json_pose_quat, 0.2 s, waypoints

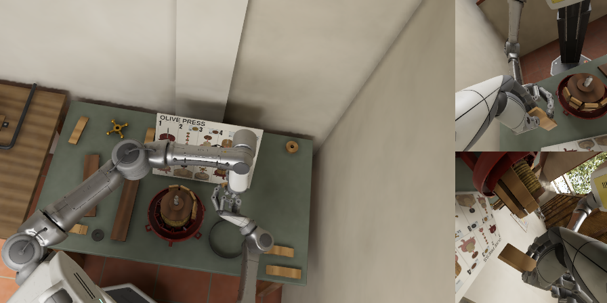R 668 -87 272, 72 63 31, -67 74 5, 29, tips 15 28 134, 26 73 136, 8 73 135, -12 47 60. L 662 -94 338, 20 24 -95, 72 62 31, 14, tips 16 -34 134, 26 -65 136, 7 -64 136, -11 -43 71. Base. Camera 110 -270 1769, 41 16 -90, 56 -82 11
{"right": {"position": [0.668, -0.087, 0.272], "rotation": [0.750, -0.194, 0.556, 0.302], "gripper": 0.029, "thumb": [0.015, 0.028, 0.134], "index": [0.026, 0.073, 0.136], "middle": [0.008, 0.073, 0.135], "ring": [-0.012, 0.047, 0.060]}, "left": {"position": [0.662, -0.094, 0.338], "rotation": [0.043, 0.409, 0.898, 0.155], "gripper": 0.014, "thumb": [0.016, -0.034, 0.134], "index": [0.026, -0.065, 0.136], "middle": [0.007, -0.064, 0.136], "ring": [-0.011, -0.043, 0.071]}, "base": [0.000, 0.000, 0.000]}

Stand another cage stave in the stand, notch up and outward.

{"right": {"gripper": 0.014, "thumb": [0.016, 0.059, 0.123], "index": [0.024, 0.057, 0.131], "middle": [0.006, 0.057, 0.128], "ring": [-0.011, 0.046, 0.060]}, "left": {"position": [0.662, -0.093, 0.338], "gripper": 0.005, "thumb": [0.017, -0.038, 0.134], "index": [0.026, -0.059, 0.136], "middle": [0.007, -0.058, 0.136]}}
